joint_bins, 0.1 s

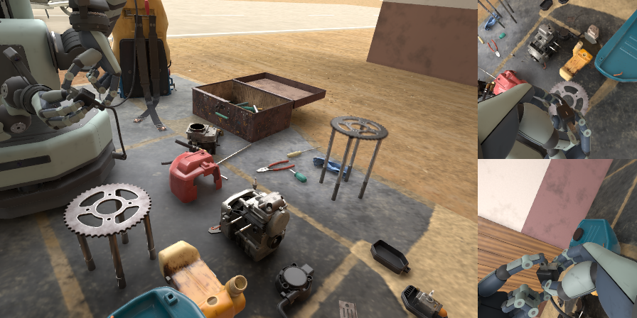R joints 65 2 95 107 -55 64 -41, 506 168 442, 48 83 29, 86 -37 -37, 18, tips 12 24 105, 20 55 105, 5 55 105, -9 36 47. L joints 152 27 47 93 68 -43 69, 507 176 453, 27 -64 -72, -1 -75 66, 37, tips 13 -5 104, 13 -74 105, 5 -37 54, -8 -34 49. Torso joints 17. Camera 1103 145 646, -73 46 -51, 50 86 6

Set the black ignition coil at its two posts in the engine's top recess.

128 128 128 128 128 128 128 60 128 128 128 128 128 128 128 128 128 128 128 128 128 128 128 128 128 128 128 70 128 128 128 128 128 128 128 128 128 128 128 128 128
